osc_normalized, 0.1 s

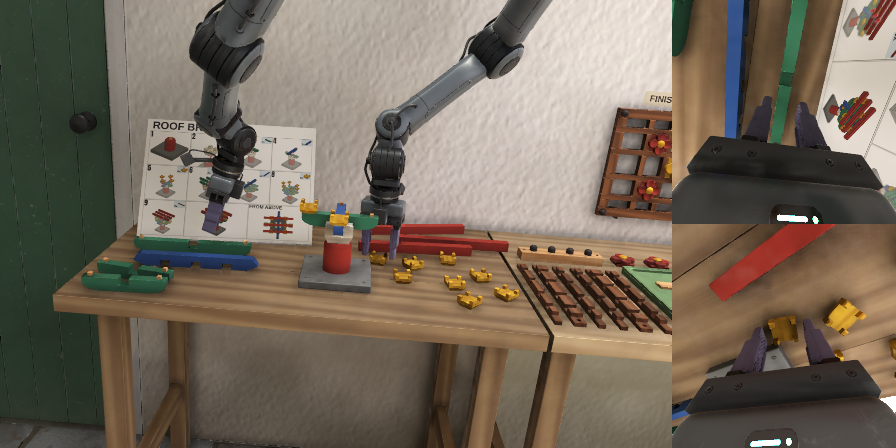R 311 -81 31, 0 0 -100, -76 -65 0, 53. L 517 246 72, 14 22 -97, 85 -53 0, 34. Base. Camera -670 707 508, 79 -53 -32, -54 -84 7

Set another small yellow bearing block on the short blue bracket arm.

[0.001, -0.002, -0.026, 0.000, 0.000, 0.000, 0.73, 0.000, 0.000, 0.000, 0.000, 0.000, 0.000, 0.27, 0.000, 0.000, 0.000]
